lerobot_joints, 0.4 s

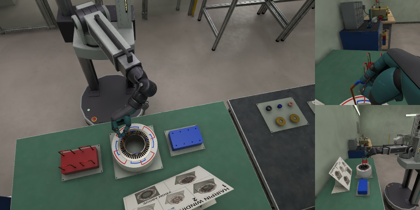R joints -27 94 58 -56 -82 134, 673 124 255, 68 -6 -73, -2 -100 6, 0, tips 15 41 121, 23 54 121, 6 52 123, -8 29 71, -16 30 62. Torso joints 699. Base. Camera 979 183 1081, -46 12 -88, 12 99 7
{"j1.pos": -27.1, "j2.pos": 93.8, "j3.pos": 58.1, "j4.pos": -55.7, "j5.pos": -81.7, "j6.pos": 134.1, "grip.pos": 0, "thumb_x.pos": 14.9, "thumb_y.pos": 40.6, "thumb_z.pos": 121.4, "index_x.pos": 23.0, "index_y.pos": 53.5, "index_z.pos": 120.7, "middle_x.pos": 5.9, "middle_y.pos": 52.5, "middle_z.pos": 123.0, "ring_x.pos": -8.2, "ring_y.pos": 28.8, "ring_z.pos": 71.2, "little_x.pos": -16.1, "little_y.pos": 29.8, "little_z.pos": 62.3, "t1.pos": 698.7, "forward.pos": 0.0, "left.pos": 0.0, "turn_left.pos": 0.0}

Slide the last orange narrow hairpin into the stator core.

{"j1.pos": -27.1, "j2.pos": 90.3, "j3.pos": 56.6, "j4.pos": -56.2, "j5.pos": -79.8, "j6.pos": 137.1, "grip.pos": 0, "thumb_x.pos": 17.1, "thumb_y.pos": 57.2, "thumb_z.pos": 113.9, "index_x.pos": 21.5, "index_y.pos": 46.1, "index_z.pos": 118.0, "middle_x.pos": 5.4, "middle_y.pos": 44.8, "middle_z.pos": 119.1, "ring_x.pos": -8.4, "ring_y.pos": 28.6, "ring_z.pos": 69.2, "little_x.pos": -15.4, "little_y.pos": 29.8, "little_z.pos": 63.6, "t1.pos": 698.7, "forward.pos": 0.0, "left.pos": -0.1, "turn_left.pos": 0.0}
